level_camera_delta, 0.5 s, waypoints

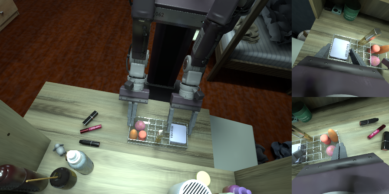R -2 612 271, -7 77 -64, -99 0 11, 2. L 195 603 243, -7 76 -64, -99 0 11, 75. Camera 652, 8 83 54, 100 -10 0

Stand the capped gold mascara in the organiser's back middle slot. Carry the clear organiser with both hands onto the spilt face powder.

R522475489499499500498 L522474487500500500490
